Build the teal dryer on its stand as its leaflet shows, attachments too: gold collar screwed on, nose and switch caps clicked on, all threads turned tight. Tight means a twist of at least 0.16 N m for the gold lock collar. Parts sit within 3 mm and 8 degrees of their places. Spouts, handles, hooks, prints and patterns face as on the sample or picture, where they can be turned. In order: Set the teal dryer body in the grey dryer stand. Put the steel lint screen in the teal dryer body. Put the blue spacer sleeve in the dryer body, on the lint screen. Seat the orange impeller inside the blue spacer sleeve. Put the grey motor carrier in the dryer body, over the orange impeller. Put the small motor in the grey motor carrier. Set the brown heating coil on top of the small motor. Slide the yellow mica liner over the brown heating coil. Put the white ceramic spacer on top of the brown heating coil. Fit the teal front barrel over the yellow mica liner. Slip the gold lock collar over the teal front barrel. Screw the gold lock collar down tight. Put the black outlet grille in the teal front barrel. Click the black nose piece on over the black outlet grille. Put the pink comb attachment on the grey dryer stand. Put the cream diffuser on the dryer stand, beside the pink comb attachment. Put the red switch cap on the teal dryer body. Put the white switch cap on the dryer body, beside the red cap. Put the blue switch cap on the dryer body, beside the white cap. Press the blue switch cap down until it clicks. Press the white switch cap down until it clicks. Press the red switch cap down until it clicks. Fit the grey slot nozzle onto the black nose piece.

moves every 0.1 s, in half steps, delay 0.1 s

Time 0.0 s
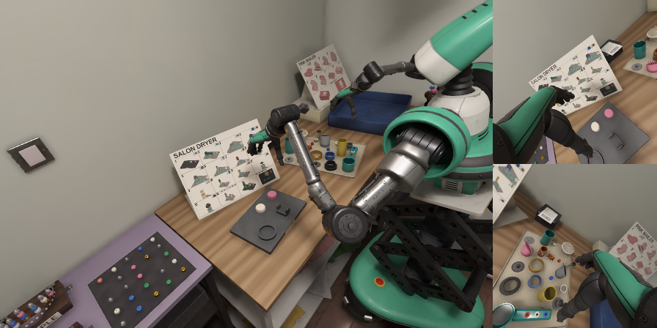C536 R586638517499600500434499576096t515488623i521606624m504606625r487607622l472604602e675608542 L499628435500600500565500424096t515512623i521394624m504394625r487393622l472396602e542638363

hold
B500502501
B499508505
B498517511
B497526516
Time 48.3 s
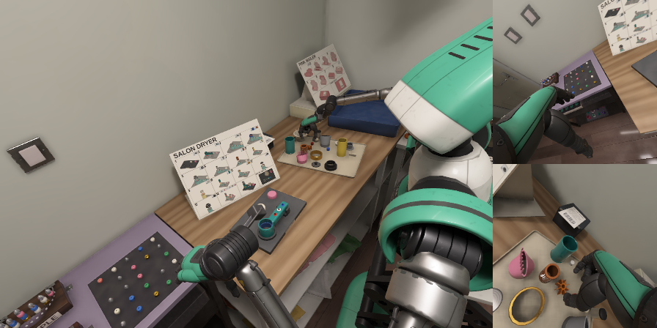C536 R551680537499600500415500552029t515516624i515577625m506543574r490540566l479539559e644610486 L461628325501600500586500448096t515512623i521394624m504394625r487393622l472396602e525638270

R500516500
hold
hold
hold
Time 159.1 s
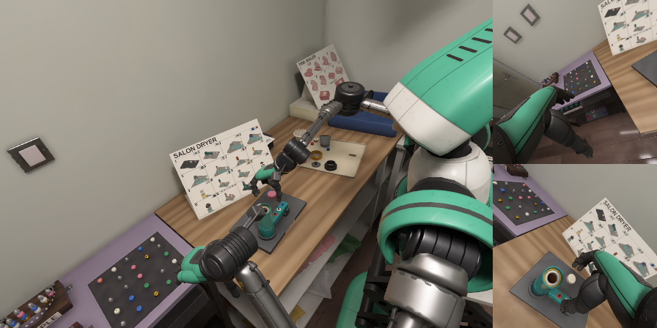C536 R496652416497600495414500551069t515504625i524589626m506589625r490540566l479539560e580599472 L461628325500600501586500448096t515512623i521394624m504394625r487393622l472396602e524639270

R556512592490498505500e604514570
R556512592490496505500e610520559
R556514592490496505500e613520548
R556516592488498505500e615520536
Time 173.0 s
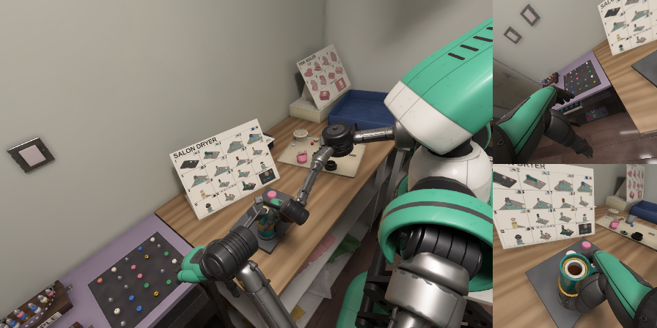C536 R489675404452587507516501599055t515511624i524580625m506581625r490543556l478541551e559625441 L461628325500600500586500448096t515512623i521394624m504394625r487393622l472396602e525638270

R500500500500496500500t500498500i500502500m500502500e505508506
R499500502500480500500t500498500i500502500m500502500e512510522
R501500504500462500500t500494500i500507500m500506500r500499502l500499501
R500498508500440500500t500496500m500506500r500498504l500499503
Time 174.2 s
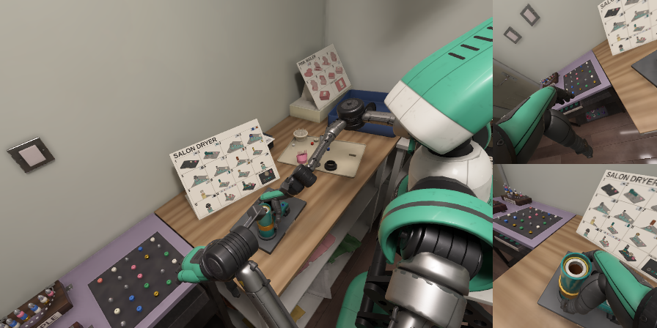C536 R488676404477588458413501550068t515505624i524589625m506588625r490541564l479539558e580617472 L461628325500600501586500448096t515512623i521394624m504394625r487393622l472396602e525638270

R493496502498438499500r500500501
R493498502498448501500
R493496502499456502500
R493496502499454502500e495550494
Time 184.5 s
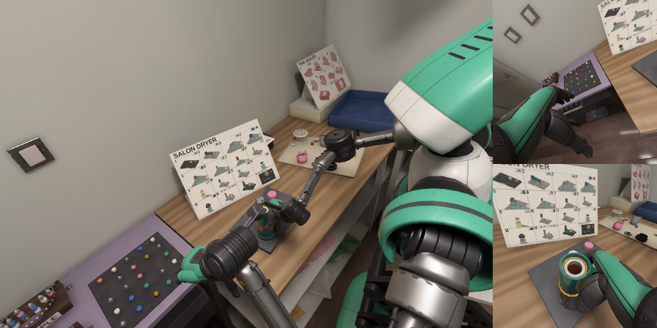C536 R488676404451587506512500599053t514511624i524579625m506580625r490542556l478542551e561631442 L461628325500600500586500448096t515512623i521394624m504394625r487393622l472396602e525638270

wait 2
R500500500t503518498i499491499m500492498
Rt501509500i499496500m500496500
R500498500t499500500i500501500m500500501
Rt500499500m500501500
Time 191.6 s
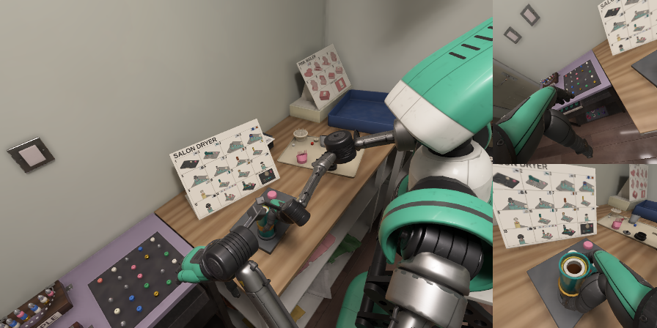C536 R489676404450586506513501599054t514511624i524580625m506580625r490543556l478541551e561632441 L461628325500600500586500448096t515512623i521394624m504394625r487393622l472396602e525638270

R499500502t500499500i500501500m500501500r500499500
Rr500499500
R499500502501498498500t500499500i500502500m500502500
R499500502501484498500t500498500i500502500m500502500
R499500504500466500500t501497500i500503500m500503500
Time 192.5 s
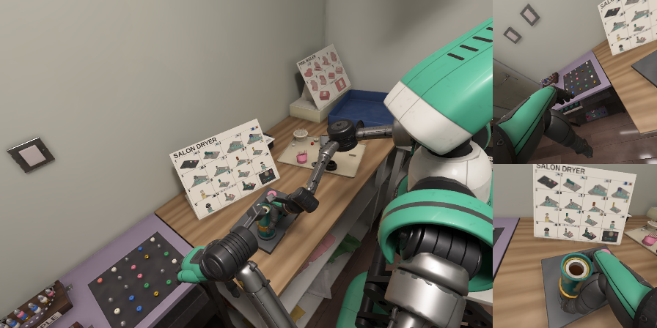C536 R488676405454587480461500592068t515505624i524588625m506588625r490540561l479539555e570627459 L461628325500600501586500448096t515512623i521394624m504394625r487393622l472396602e525638270

R496500505498420499500r500500502l500501503e556472571
R496500505498420499500r500500502
R496500505500420500500r500500502l500501503
R495500503500420500500r500500502e530464532
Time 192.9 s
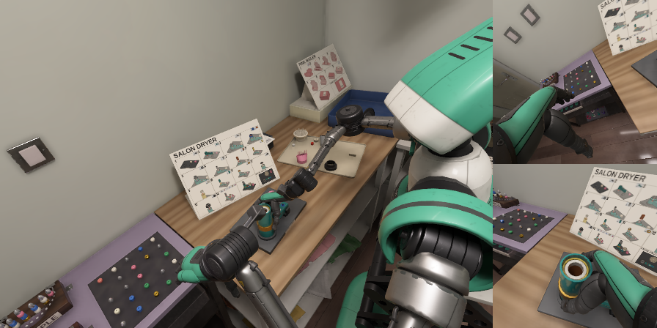C536 R487676405471587460420501560068t515505624i524588625m506588625r490540563l478540557e579623469 L461628325500600501586500448096t515512623i521394624m504394625r487393622l472396602e525638270

R495498503498426499500r500500502
R493496502498434499500l501499501
R493498502498442499500
R491496502498450501500
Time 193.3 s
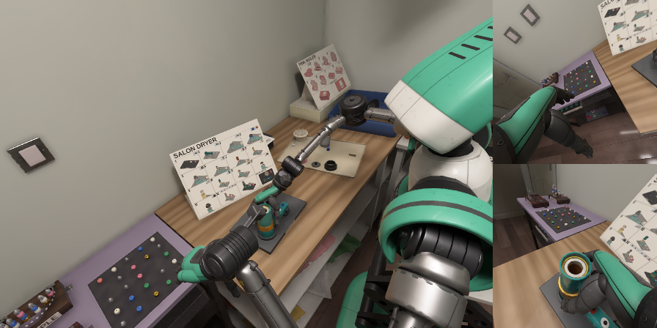C536 R488677404498587451400502506068t515505624i524588625m506588625r490540566l479539559e581613473 L461628325500600500586500448096t515512623i521394624m504394625r487393622l472396602e525638270

R493498502499450502500
R496498499500446500500
R497498497498448499500
R497498495498456501500
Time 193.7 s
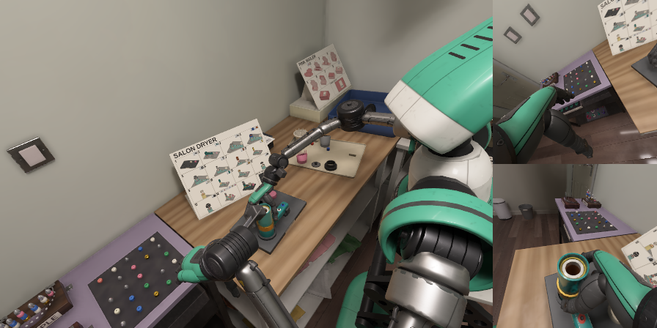C536 R487676405514587453404502473068t515505624i524588625m506588625r490540566l479539559e579618471 L461628325500600500586500448096t515512623i521394624m504394625r487393622l472396602e525638270

R499500498499472502500
R500500500500488500500
R502498501
hold
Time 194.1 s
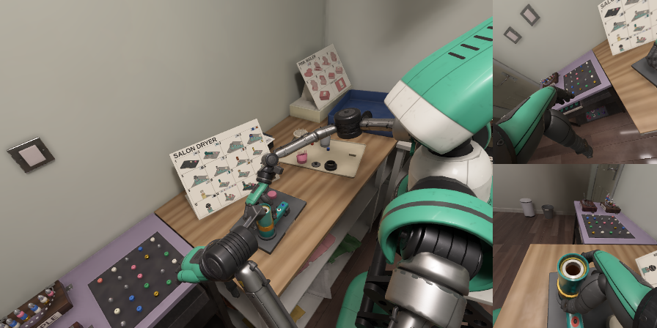C536 R487676404522586455410501457068t515505624i524588625m506588625r490540566l479539559e576624466 L461628325500600500586500448096t515512623i521394624m504394625r487393622l472396602e525638270

Rt500502500i500499500m500499500
Rt500505500i500495500m500495500
R502502499t500505500
Rt500505500i500495500m500495500
Rt500505500i500495500m500495500
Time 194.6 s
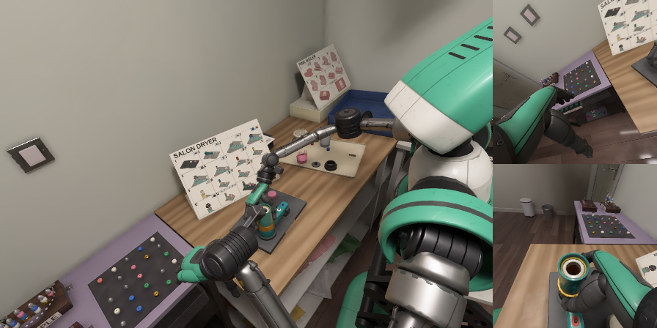C536 R487676404522587455410501457061t515508624i524584625m506585625r490540566l479539559e576624466 L461628325500600500586500448096t515512623i521394624m504394625r487393622l472396602e525638270

Rt500505500i500495500m500495500
Rt500499500i500495500m500495500
R502500501502508501500t500505500i500498500m500498500
R502500501502522501500t501513499i499496500m500496499r500500497l500500498
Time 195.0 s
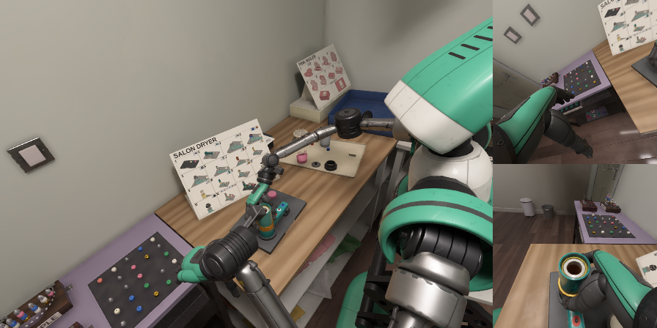C536 R487676404522587455409501458056t515509624i524580625m506581625r490540566l479539559e576623467 L461628325500600500586500448096t515512623i521394624m504394625r487393622l472396602e525638270

R503500503500538500500t502520498i499493499m500493498
R505500504500550500500r500500497l501500497e519446528
R506500502500552500500t501519498i499491499m500491498r500500497
R504500501500548500500l501501498
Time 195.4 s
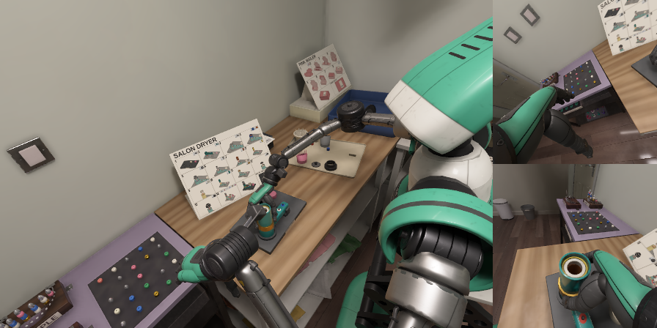C536 R488676404507587451401501487054t516512624i524580625m506581625r490540563l479539557e580613472 L461628325500600500586500448096t515512623i521394624m504394625r487393622l472396602e525638270

R504500499500548500500i499490499r500500497l500500498e507480506
R507500498500550500500r500500497l500500498
R504500499498556499500
R504500499500560500500r500501497l500501498
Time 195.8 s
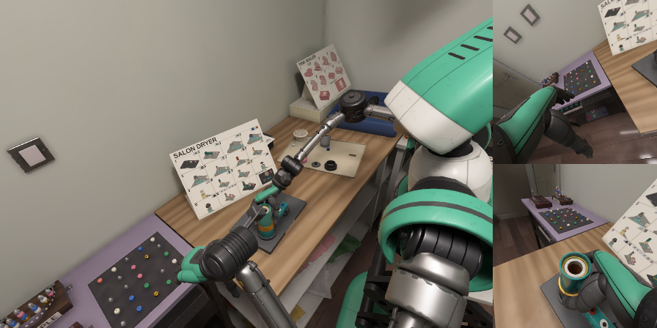C536 R488676404489587452403501523054t515512624i524580625m507581625r490540559l479540554e582614473 L461628325500600500586500448096t515512623i521394624m504394625r487393622l472396602e525638270

R504500499500562500500
R502500499500564500500
R503500497500564500500r500501499l500501498
R503500497500562500500e462522460
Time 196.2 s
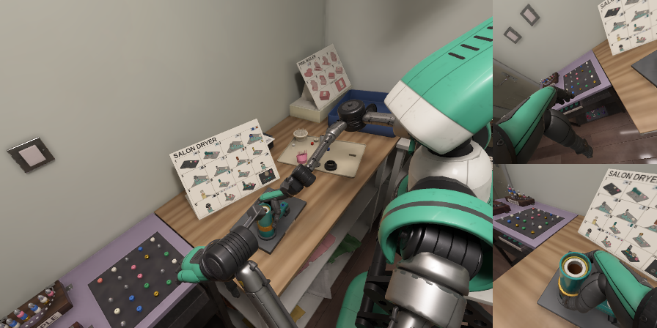C536 R488677404471587459419501559054t515512624i524580625m507581625r490541557l478541553e580620471 L461628325500600500586500448096t515512623i521394624m504394625r487393622l472396602e525638270

R503500497500562500500
R503500497502562501500i499491499r499501499
R503500497502562501500e455518439
R501500496500562500500
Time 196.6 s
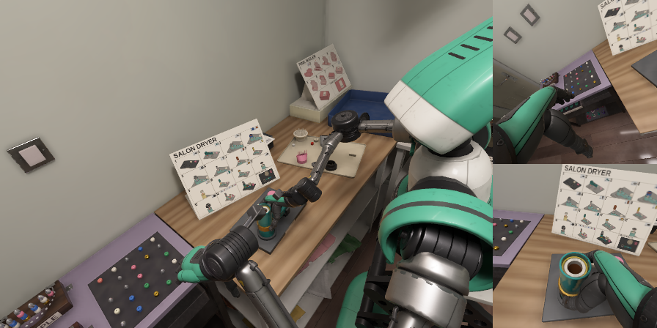C536 R488677404455586476454501589054t515511624i524580625m506581625r490542557l478541551e572625461 L461628325500600500586500448096t515512623i521394624m504394625r487393622l472396602e525638270

R501500496501562498500
R502500494501562498500e463520427
R501500496502552501500
R501502496502538501500
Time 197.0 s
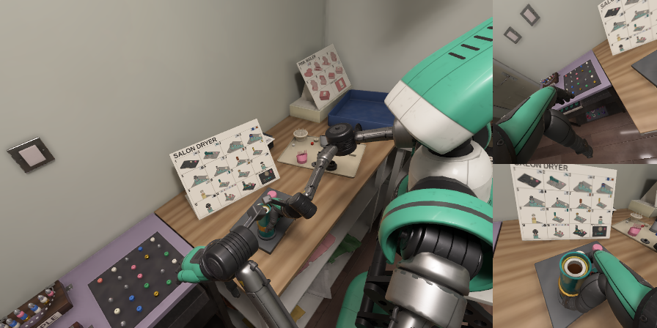C536 R489677404450586498498501600054t515511624i524580625m506581625r490542556l478541551e563630447 L461628325500600500586500448096t515512623i521394624m504394625r487393622l472396602e525638270

R501500498500524500500
hold
hold
Rt502517498i499492499m500492499r500501500
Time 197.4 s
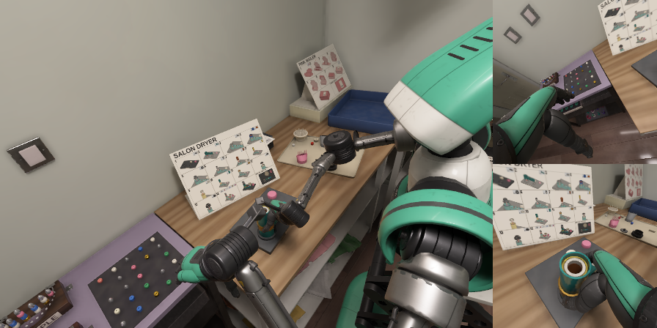C536 R489677404450586508517501598054t515511624i524580625m506580625r490542556l478541551e561632440 L461628325500600500586500448096t515512623i521394624m504394625r487393622l472396602e525638270

R499498502t501508500i500496500m500496500
Rt500499500i500501500m500501500r500499500
R499498502500498500500r500499500
R499500502500484500500t500499500i500502500m500502500
R499500502500466500500t500499500i500502500m500502500
R500500506500446500500t500497500i500504500m500504500e525478566
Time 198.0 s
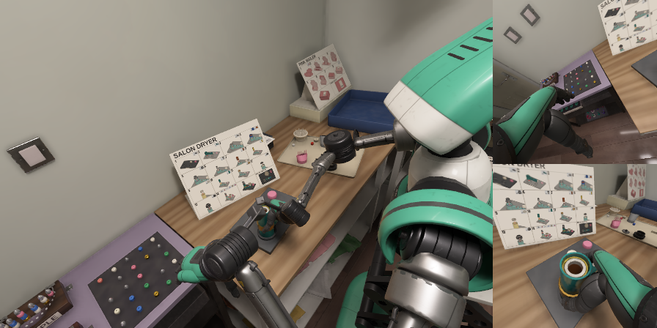C536 R488677404449586504509501600058t515509624i524581625m506582625r490542556l478541551e562631445 L461628325500600501586500448096t515512623i521394624m504394625r487393622l472396602e525638270

R500498508500432500500t500495500i500507500m500506500r500500503l500500503
R500498508501424498500r500499504l500499503
R498498506500422500500t500498500r500499508l501498506e554470580
R496498505498422499500i500501500l500499504
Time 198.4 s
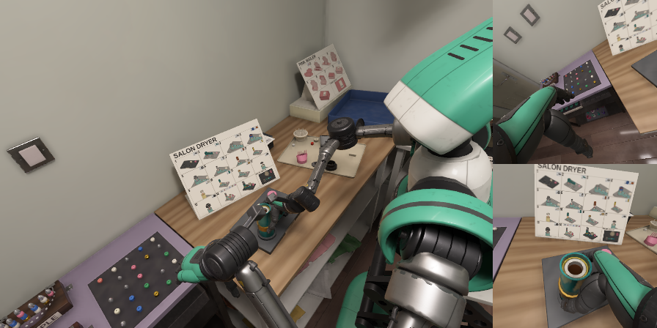C536 R488677405455587479459500591068t515505624i524588626m506588625r490541559l478541554e572625462 L461628325500600501586500448096t515512623i521394624m504394625r487393622l472396602e525638270

R496498505498422499500t500501500l500500503
R496500505500422500500r500500502l500500502e547472551
R495500503500422500500r500500502
R495500503498422499500
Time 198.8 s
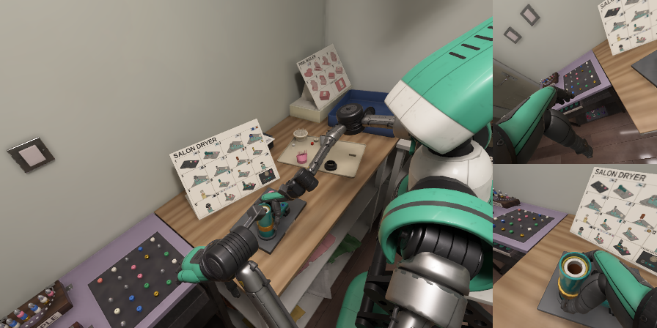C536 R488677405471587460420501560068t515505624i524588626m506588625r490541565l478540557e580621471 L461628325500600500586500448096t515512623i521394624m504394625r487393622l472396602e525638270

R495498503498426499500l501500501e504450509
R493496502498438501500
R491494502498450501500
R491496502500454500500
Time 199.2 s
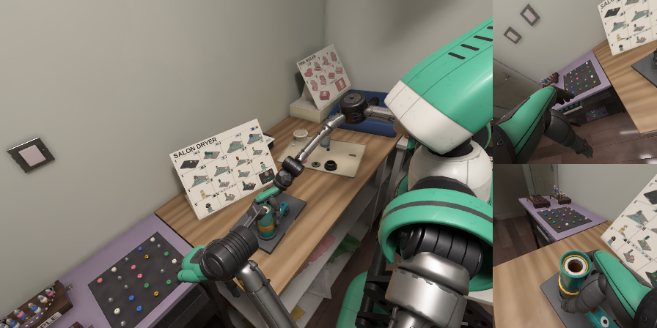C536 R488677404498587450400501506068t515505624i524588626m506588625r490540566l479540559e581611473 L461628325500600500586500448096t515512623i521394624m504394625r487393622l472396602e525638270

R494498500500454500500
R496500499500458500500
R499500498500466500500
R501498498499480502500
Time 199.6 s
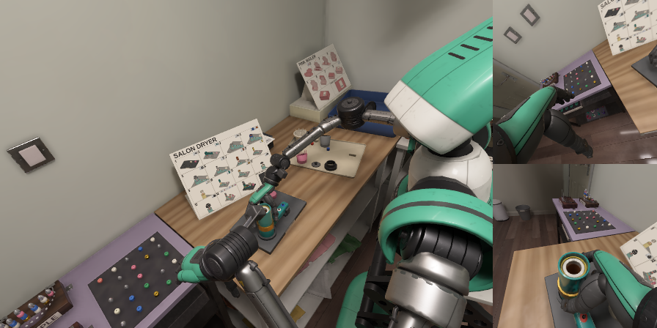C536 R487677405512587452402502478068t515505624i524588626m506588625r490540566l479540559e579617471 L461628325500600500586500448096t515512623i521394624m504394625r487393622l472396602e525638270

R502498499499492502500
hold
R500500500
hold
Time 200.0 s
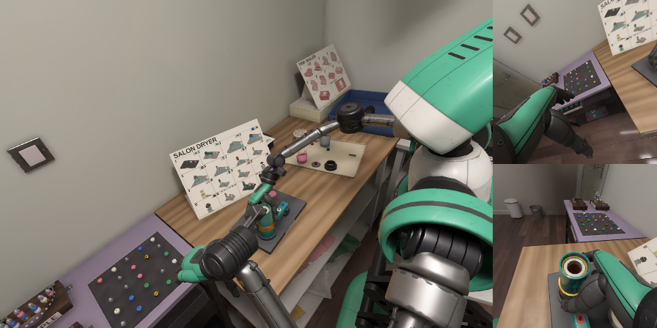C536 R487676404516587453405501469068t515505624i524588626m506588625r490540566l479540559e578620470 L461628325500600500586500448096t515512623i521394624m504394625r487393622l472396602e525638270

Rt500502500i500498500m500497500
Rt500505500i500495500m500495500
R498498499m500495500
Rt500504500i500495500m500495500
R500500500t500499500i500495500m500495500
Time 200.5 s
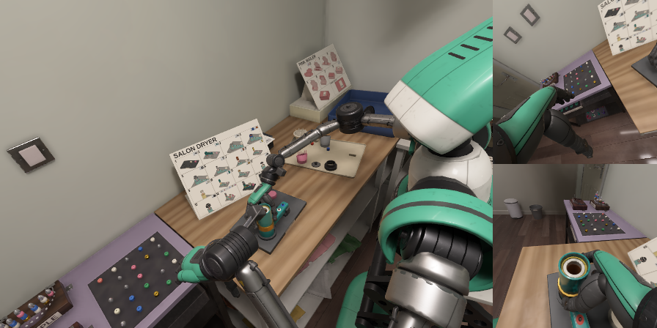C536 R487676404516587453405501469060t515509624i524584626m506583625r490540566l479540559e578620469 L461628325500600500586500448096t515512623i521394624m504394625r487393622l472396602e525638270

Ri500495500m500495500
R500500500500502500500i500495500m500495500
R502500501500514500500t500501500i500499500m500499500
R504500501501526498500t501508500i499497500m500497499r500500499
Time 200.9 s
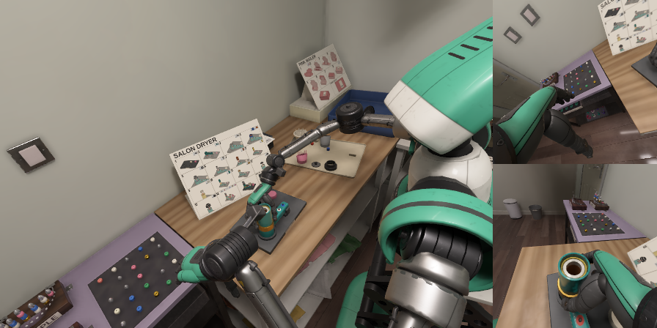C536 R487676404515587453404501471057t515507624i524579626m506579626r490540566l479540559e578620469 L461628325500600500586500448096t515512623i521394624m504394625r487393622l472396602e525638270

R504500501501536498500t501515499i499495499m500494498r500500497l500500498e507450512
R504500501500542500500t501518498i499492499m500491498
R504500501500540500500r500500497l501500497
R504500501500536500500t501518498i499490499m499490498r500500497
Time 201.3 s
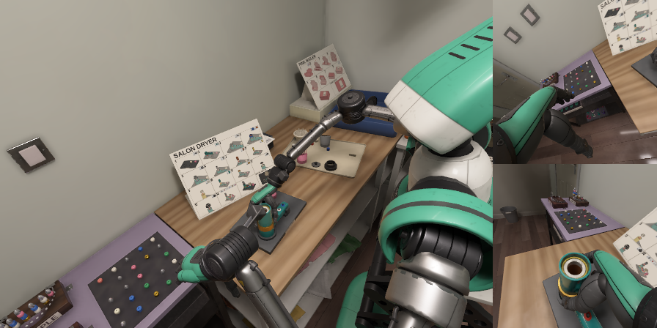C536 R487677404502587450400501497054t515510624i524579625m507579625r490540564l479540557e579611472 L461628325500600500586500448096t515512623i521394624m504394625r487393622l472396602e525638270

R504500501500532500500l501501498
R504500501500532500500r500500497l500500498
R504500501500532500500l500500498e503518503
R502500501500532500500
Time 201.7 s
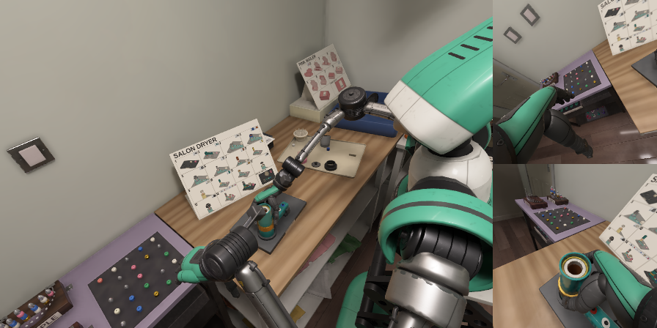C536 R487677404490587451402501522053t515510624i524579625m506579625r490540561l479540555e580607472 L461628325500600500586500448096t515512623i521394624m504394625r487393622l472396602e525638270

R502500499500532500500t500518498r500501497l500501498
R502500499498532499500
R502500499500532500500
R502498499500532500500r500501498l500501498
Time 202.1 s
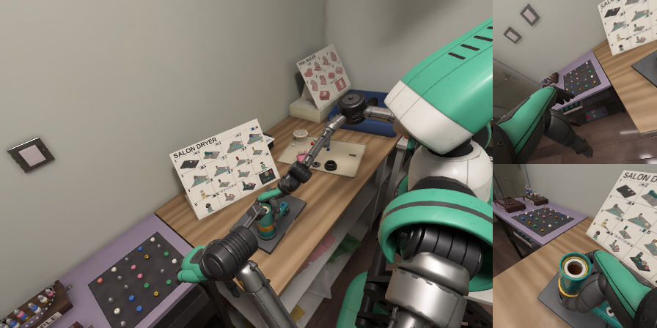C536 R487677405479586455410501544053t515510624i524578625m506579625r490541558l479541552e580612472 L461628325500600500586500448096t515512623i521394624m504394625r487393622l472396602e525638270

R502498499500532500500e487508488
R502498499500532500500
R502500499500530500500r499501499
R502500499500530500500
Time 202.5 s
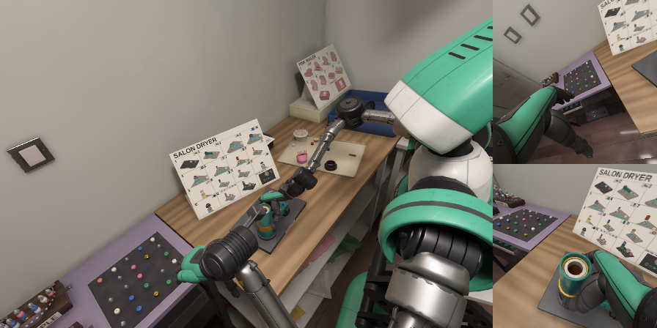C536 R488677405467586462425501566053t514510624i524578625m506579625r490542556l478542551e577616469 L461628325500600500586500448096t515512623i521394624m504394625r487393622l472396602e525638270

R502500499500532500500
R502500499500532500500e476504476
R502500499500530500500
R503500497502530499500
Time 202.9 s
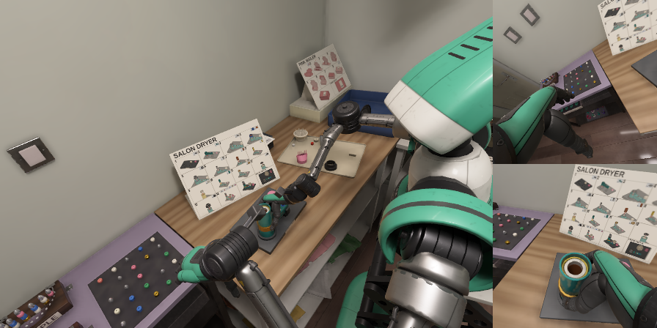C536 R488677405459586470442501582053t513510624i524578625m506579625r489542556l478542551e573617465 L461628325500600500586500448096t515512623i521394624m504394625r487393622l472396602e525638270

R503500497501532498500
R502500499500532500500
R502500499500524500500
R501500498502516501500t504518498m500490498r500501500
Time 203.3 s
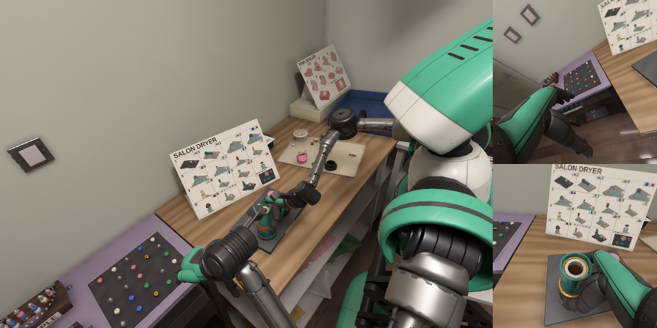C536 R488677404454586479460501591053t512510624i524578625m506579625r489542556l478542551e569620460 L461628325500600500586500448096t515512623i521394624m504394625r487393622l472396602e525638270

R501500498502512501500
R502500499500512500500
R500500500500496500500t506518499
hold
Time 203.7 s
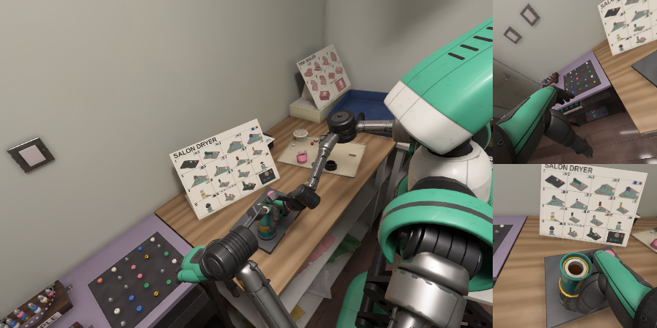C536 R488677404454587481464501593053t513510624i524578626m507580625r490543556l478542551e568621458 L461628325500600500586500448096t515512623i521394624m504394625r487393622l472396602e525638270

hold
hold
hold
R500498500500504500500
R501498498500506500500
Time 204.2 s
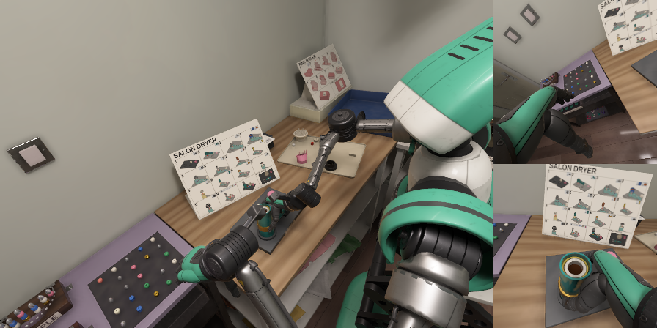C536 R488677404454587481463501593053t514510624i524578626m507579625r490543556l478542551e568621458 L461628325500600500586500448096t515512623i521394624m504394625r487393622l472396602e525638270

R501500498500508500500
hold
R501500498500504500500
hold
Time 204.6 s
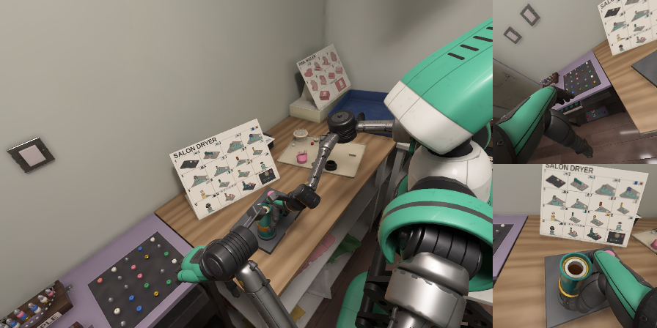C536 R488677404453587482466501594053t513510624i524578626m507580625r490543556l478542551e567621457 L461628325500600500586500448096t515512623i521394624m504394625r487393622l472396602e525638270

Rt506518498
hold
Rt505514499i499493499m499492498
R500498500t502504500i500498500m500497500
Rt500499500i500501500m500501500
Rt500498500i500501500m500501500
R500496500t500498500i500502500m500502500
R502494501t500498500i500502500m500502500
R502488501t501495500i500507500m500506500r500499501l500499501
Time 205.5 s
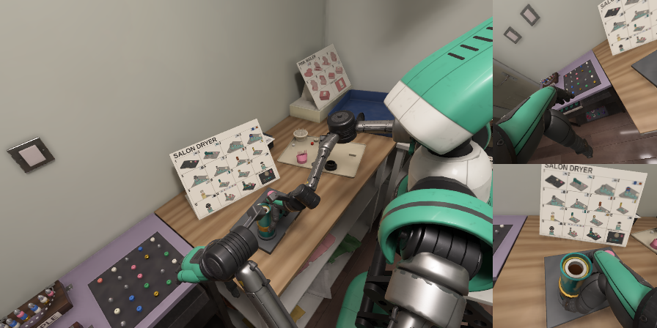C536 R488676404453587482467501594058t513508624i524580626m507582626r490543556l478542551e567621457 L461628325500600500586500448096t515512623i521394624m504394625r487393622l472396602e525638270

R500476500i499509500m500507500r500500503
R500460500t502497500r500498506l501498505e497478503
R500440500r500499504l501499504e498468506
R500424500t501500500r500497504l501498504e500464506
